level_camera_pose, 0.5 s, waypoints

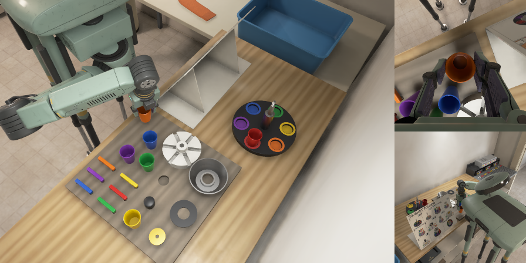R -150 839 605, -13 97 22, 87 0 50, 46. Base. Camera 1826, 3 85 53, 100 -4 0
R463710401487597522587500550046 B500500500

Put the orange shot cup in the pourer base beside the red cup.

R479693390492597525595500531043
